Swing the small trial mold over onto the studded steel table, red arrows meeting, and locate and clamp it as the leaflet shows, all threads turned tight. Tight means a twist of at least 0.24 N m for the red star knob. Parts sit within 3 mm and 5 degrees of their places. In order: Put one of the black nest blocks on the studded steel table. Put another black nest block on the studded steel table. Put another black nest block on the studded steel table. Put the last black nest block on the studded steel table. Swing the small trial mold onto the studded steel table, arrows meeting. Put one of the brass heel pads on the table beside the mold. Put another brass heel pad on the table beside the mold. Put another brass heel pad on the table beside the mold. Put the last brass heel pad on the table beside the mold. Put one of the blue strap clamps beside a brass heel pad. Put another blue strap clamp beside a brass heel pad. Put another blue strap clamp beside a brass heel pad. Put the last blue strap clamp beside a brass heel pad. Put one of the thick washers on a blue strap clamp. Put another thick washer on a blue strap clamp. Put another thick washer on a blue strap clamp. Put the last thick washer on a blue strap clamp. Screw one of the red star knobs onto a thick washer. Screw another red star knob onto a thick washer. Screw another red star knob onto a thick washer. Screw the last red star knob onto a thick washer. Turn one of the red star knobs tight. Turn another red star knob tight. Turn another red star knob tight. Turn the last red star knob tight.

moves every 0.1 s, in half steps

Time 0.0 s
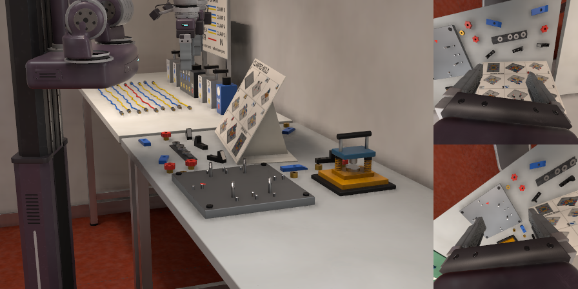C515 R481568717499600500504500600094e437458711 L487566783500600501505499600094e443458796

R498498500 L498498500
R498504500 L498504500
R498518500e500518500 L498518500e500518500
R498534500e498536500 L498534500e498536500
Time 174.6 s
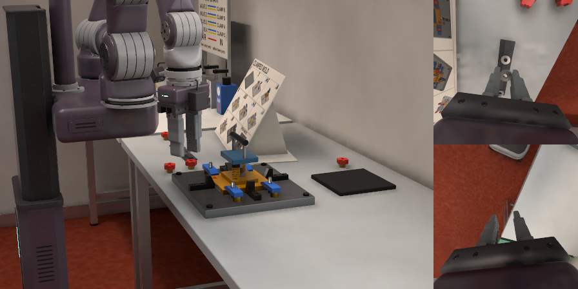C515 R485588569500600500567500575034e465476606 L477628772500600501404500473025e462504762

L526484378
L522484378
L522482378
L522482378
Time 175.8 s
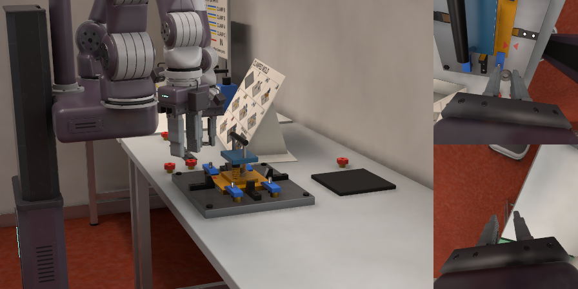C515 R485588569500600500567500575034e465476606 L494618695500600501404500471025e473495705

L541494382
L543498382
L547500385
L548508393496498500500
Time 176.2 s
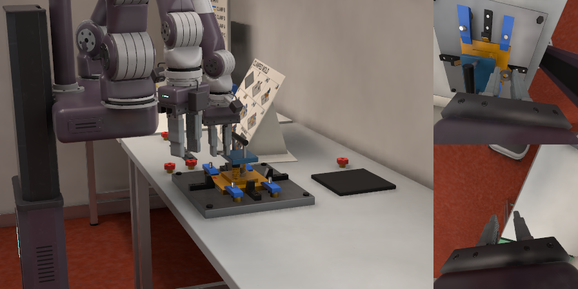C515 R485588569500600500567500575034e465476606 L504618671500600501404500471025e473500691

L547518405
L533534435
L518542466
L505530489
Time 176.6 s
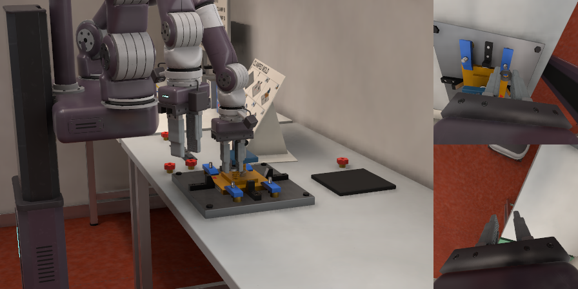C515 R485588569500600500567500575034e465476607 L510625659500600500405500470025e477511683

L500510498
hold
hold
hold
L500504502
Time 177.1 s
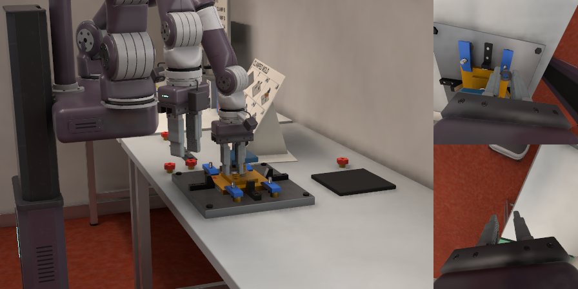C515 R485588569500600500567500575034e465476606 L510626659500600499405500470025e478512682

L500508502
L498510502
L498510502
L498510502
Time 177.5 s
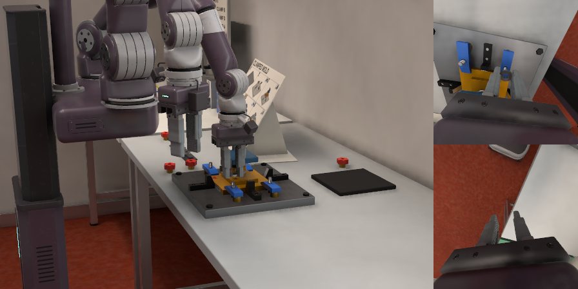C515 R485588569500600500567500575034e465476607 L511628659500600500405500470025e478514682

L498510502
L498510502
L500510502
L500510502
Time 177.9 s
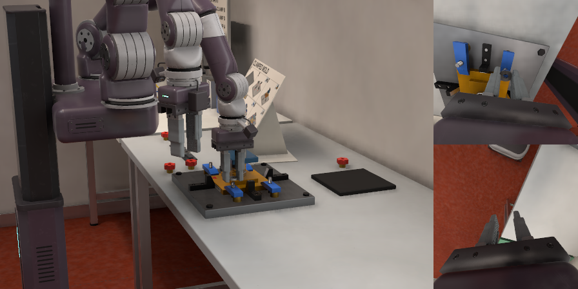C515 R485588569500600500567500575034e465476607 L511631659500600500405500470025e479516682

L500510502
L498508502
L498508502
L498508502
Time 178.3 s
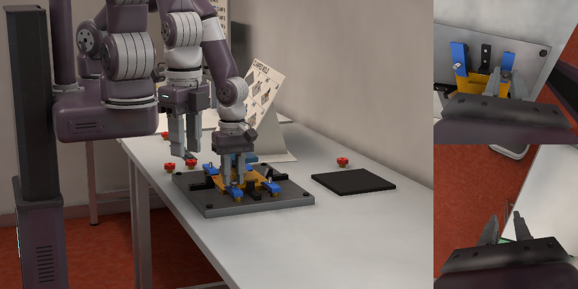C515 R485588569500600500567500575034e465476607 L511633659500600499405500470025e480517681

L498510502
L498510502
L498508502
L500504502
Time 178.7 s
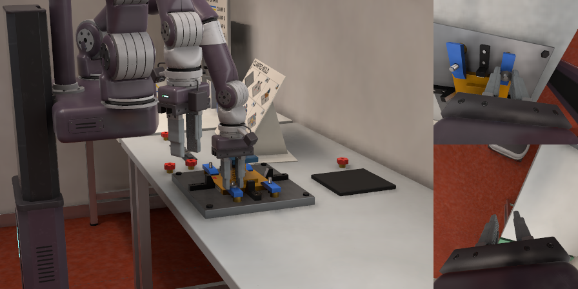C515 R485588569500600500567500575034e465476607 L511635659500600500405500470025e480519681

hold
hold
hold
L500498502
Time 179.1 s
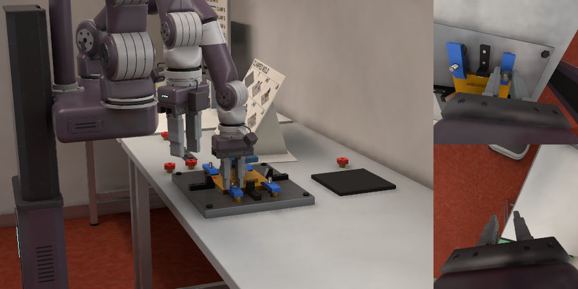C515 R485588569500600500567500575034e465476606 L511635659500600500405500470025e480519681

hold
hold
hold
L498500502500500500511
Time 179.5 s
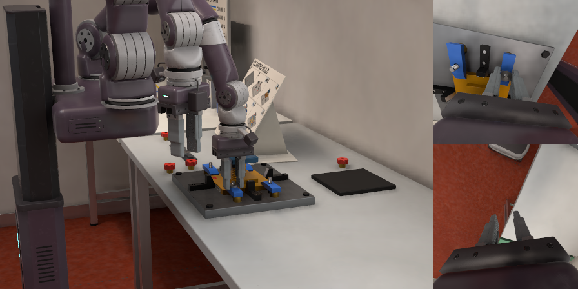C515 R485588569500600500567500575034e465476607 L511635659500600499405500470025e480519681

hold
hold
L500500500
hold
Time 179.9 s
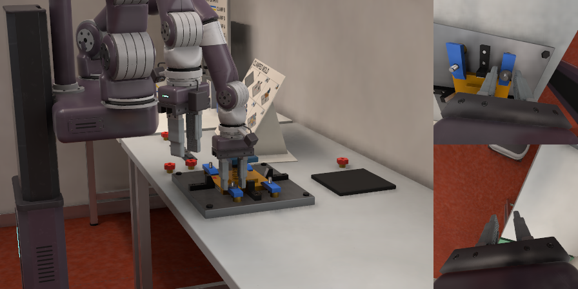C515 R485588569500600500567500575034e465476607 L511635659500600499405500470036e480519681

L498498502
L498486504
L496458504500502500500
L487432513500512500500
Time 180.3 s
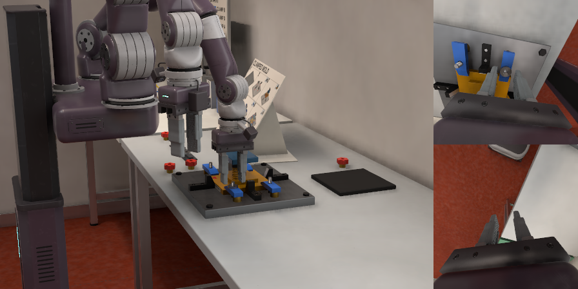C515 R485588569500600500567500575034e465476607 L510630659500600499404500472036e479516682

L468418533502530500500
L449426559502550500508
L434458585502568500500
L432490605502580500500
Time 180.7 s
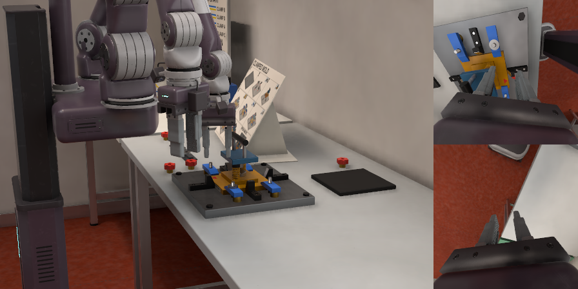C515 R485588569500600500567500575034e465476606 L501618670501600500400501504044e472500689

L439508616502586502500
L450516621502586502500
L460518624502584500500
L468518627502584500500
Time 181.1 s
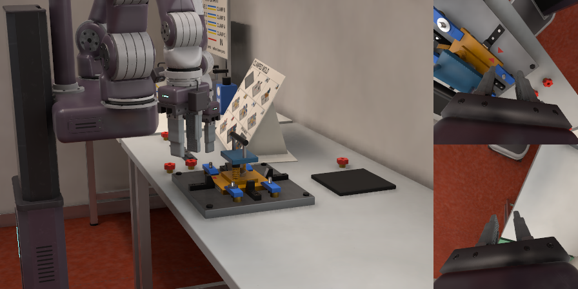C515 R485588569500600500567500575034e465476606 L490621698501600499426501568044e472497703

L476518628502586500500
L481520631504586500500
Re500498500 L487520629502584500500e505516597
Re500498500 L489518630502584502500e486520603
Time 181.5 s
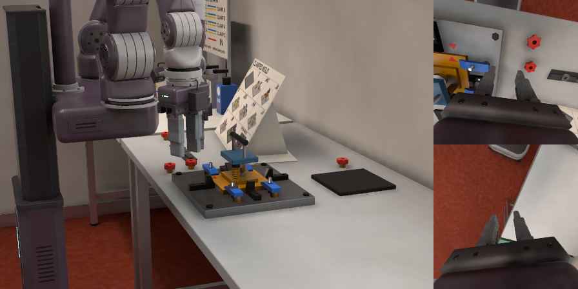C515 R485588569500600500567500575034e465476606 L487626725500600500481500598044e477500722

Re500498500 L496514628500584500500e472520602
L491514630500586500500e477518600
L489514630502586500500e481520600
L481520629502584500500e483524599
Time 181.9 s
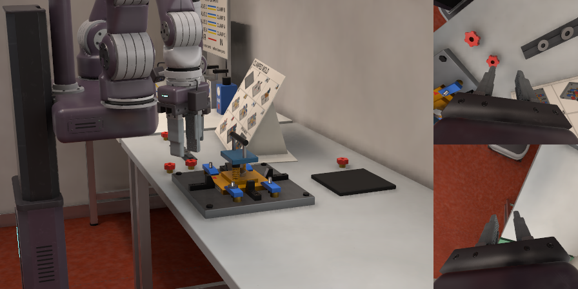C515 R485588569500600500567500575034e465476606 L485630752500600499543501590044e473504744

L480520629502584500500e471526593
L474516626502582498500e464524585
Re500500502 L462516621504582500500e461524578
L458516606504574500500e464524568
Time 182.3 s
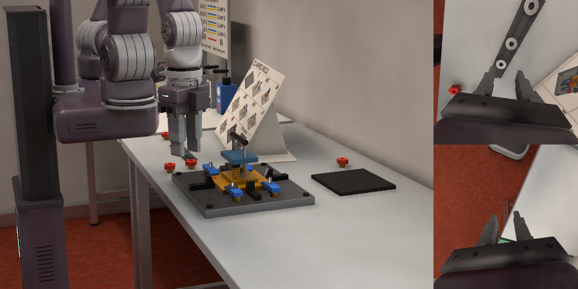C515 R485588569500600500567500575034e465476606 L479633778500600499587500550044e466509763

L463514582504558500500e468518553
Re500500502 L470510555502540500500e474514533
L483504528502520500500
L493500507502506500500
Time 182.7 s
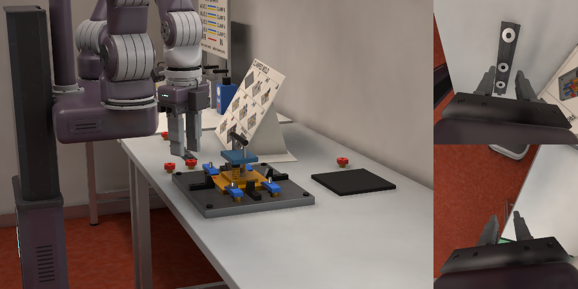C515 R485588569500600500567500575034e465476606 L474635788500600499596500528044e460512771

hold
L500498500
L498504500
L494520499502500500500
